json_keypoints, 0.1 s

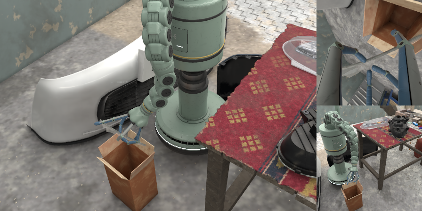R 537 -33 530, 54 -43 -72, 62 78 0, 24, tips 0 -23 167, 103 -33 189, 8 11 166, -11 15 166, -116 -38 183. Camera 1146 795 1734, -52 -48 -71, -63 78 -7
{"arm": {"points": [472.0, 18.8, 616.6, 523.7, -50.0, 530.1, 550.8, -15.7, 530.1], "thumb": [0.0, -22.7, 166.6], "index": [103.0, -33.5, 188.9], "middle": [7.9, 10.9, 166.2], "ring": [-10.5, 14.5, 165.6], "little": [-116.4, -37.8, 183.5]}}

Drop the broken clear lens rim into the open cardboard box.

{"arm": {"points": [472.0, 18.7, 602.1, 528.3, -44.2, 515.7, 546.2, -21.6, 515.7], "thumb": [0.0, -11.5, 160.8], "index": [103.1, -33.1, 188.9], "middle": [3.9, 2.9, 161.8], "ring": [-7.5, 8.5, 162.6], "little": [-118.6, -38.8, 182.2]}}
